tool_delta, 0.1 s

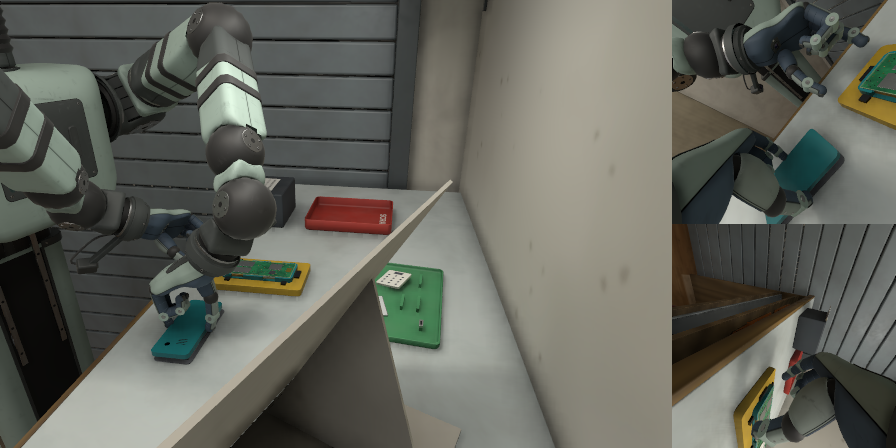R -208 336 614, 76 64 -11, 14 0 99, 40, tips 12 3 104, 13 75 105, 5 36 63, -8 34 56. L -197 358 474, -1 100 0, 99 1 -14, 30, tips 12 -9 104, 12 -67 105, 5 -37 54, -8 -34 49. Base. Camera 376, 0 41 91, 100 -1 0

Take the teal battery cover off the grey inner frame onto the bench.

R500500500500500500499t500500500i500500500m500500500r500500500 L500500495500500500485t500487499i501512499m500500499r500500499 B500500500
